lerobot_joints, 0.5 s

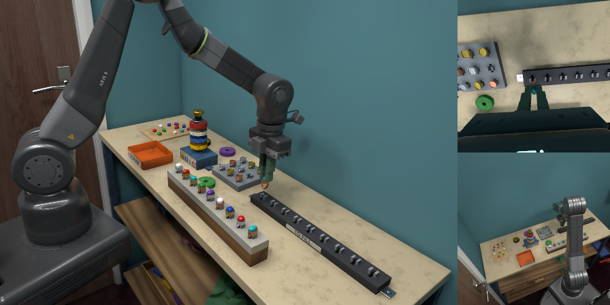R joints 29 39 84 0 57 -15, 471 -307 90, 0 0 -100, -25 -97 0, 10. Torso joints 427. Base. Camera -222 -729 541, 71 56 -43, 63 -78 3
{"j1.pos": 29.4, "j2.pos": 39.2, "j3.pos": 83.7, "j4.pos": -0.1, "j5.pos": 57.3, "j6.pos": -14.6, "grip.pos": 9, "t1.pos": 427.0, "forward.pos": 0.0, "left.pos": 0.0, "turn_left.pos": 0.0}

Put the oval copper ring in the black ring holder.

{"j1.pos": 29.4, "j2.pos": 39.8, "j3.pos": 84.2, "j4.pos": -0.3, "j5.pos": 56.1, "j6.pos": -14.4, "grip.pos": 0, "t1.pos": 426.9, "forward.pos": -0.1, "left.pos": -0.1, "turn_left.pos": 0.0}
